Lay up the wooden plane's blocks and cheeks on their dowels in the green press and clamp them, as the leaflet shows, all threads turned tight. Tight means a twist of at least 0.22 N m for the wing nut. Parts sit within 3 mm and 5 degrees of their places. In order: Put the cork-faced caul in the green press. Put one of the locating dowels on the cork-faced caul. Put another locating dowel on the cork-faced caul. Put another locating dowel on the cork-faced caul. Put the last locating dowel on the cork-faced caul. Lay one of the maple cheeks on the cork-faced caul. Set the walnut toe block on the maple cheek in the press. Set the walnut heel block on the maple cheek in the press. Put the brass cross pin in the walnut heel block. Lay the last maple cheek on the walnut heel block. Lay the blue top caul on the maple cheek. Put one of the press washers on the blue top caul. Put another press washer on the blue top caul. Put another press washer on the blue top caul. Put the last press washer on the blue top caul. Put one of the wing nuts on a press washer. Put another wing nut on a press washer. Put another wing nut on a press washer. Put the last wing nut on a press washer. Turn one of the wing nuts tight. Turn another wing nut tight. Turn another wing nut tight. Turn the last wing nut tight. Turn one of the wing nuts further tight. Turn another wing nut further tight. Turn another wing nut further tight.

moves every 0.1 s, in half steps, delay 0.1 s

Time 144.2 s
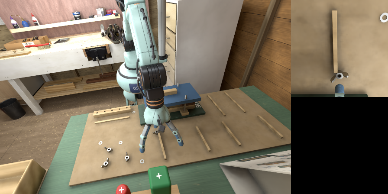C537 R497611328502598479408510538142t500417647i570541646m429541647e483498410

hold
hold
R500476500
R500452500
R500428500
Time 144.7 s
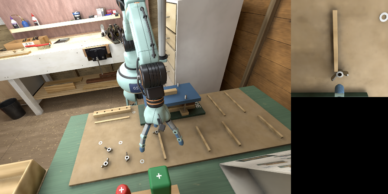C537 R497609328502598479408510538142t500417647i570541646m429541647e482497411

R497414502
R487410515502506499500
R472422532502512499500
R454452551500520500500
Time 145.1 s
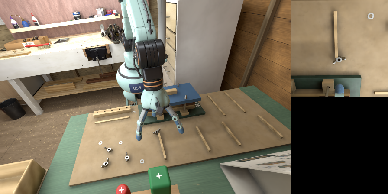C537 R495589330502598479409511541142t500417647i570541646m429541647e479487421

R438484566501528502500
R431500574501530502500
R432504576501530502500
R431506577502530499500
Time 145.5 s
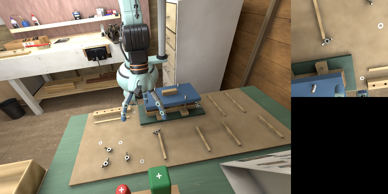C537 R481585344498598478419511558142t500417647i570541646m429541647e475478433

R431506574502530499500
R434512572501528502500
R440522567501526502500
R457544546501520502500
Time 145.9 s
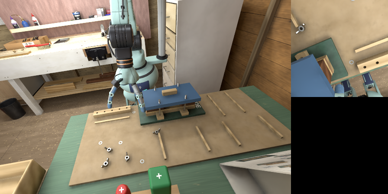C537 R467588361494598479434511574142t500417647i570541646m429541647e471473443

R476566524501512502500
R492580509
R498578501
R500566500
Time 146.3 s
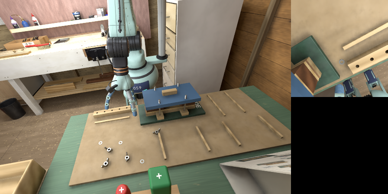C537 R462602365492598480440511579142t500417647i570541646m429541647e470477435

R498548501
R501526502
R501508502500500500500
hold
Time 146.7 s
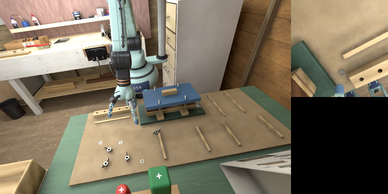C537 R462611365492598480439511579142t500417647i570541646m429541647e470480430

hold
R499512498
R500526500
R500528500
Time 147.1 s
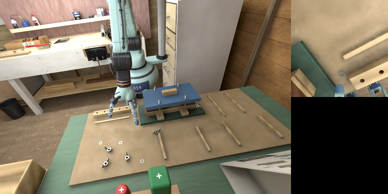C537 R462614366492598481439510579142t500417647i570541646m429541647e470481428

R500522500
R500514500
R499508498
R495504494
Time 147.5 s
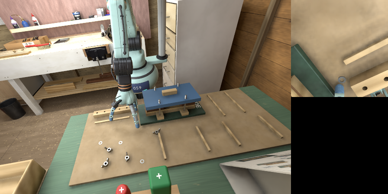C537 R462617366492598481439511579142t500417647i570541646m429541647e470483426

R491504492
R487502487
R486500485m504499502
R489492489
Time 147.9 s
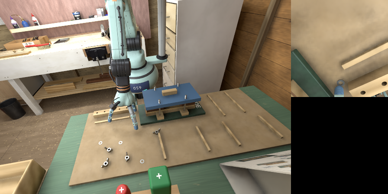C537 R460617363492598481440510579142t500417647i570541646m426542645e469484424

R494482492m505499502
R499472498m502500501
R502466503m500501500
R502478503m499500499
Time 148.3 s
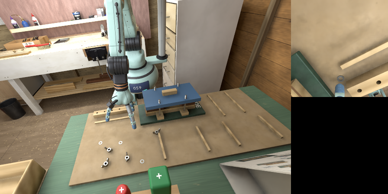C537 R459612362492598480439511579142t500417647i570541646m430541647e469482428

hold
R500500500
Rm499500500
R501496502t500506499i494497500m506497500
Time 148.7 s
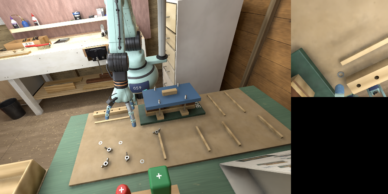C537 R459611363492598481439511579142t500418647i570541646m429541646e469481428

R502484506502500499500t500512499i489494500m511494500
R505474514506500498500i490494500m510494500
R510480525509502495500t500510500i490494500m510494500
R513492536514502495500t500507500i490494500m510494500
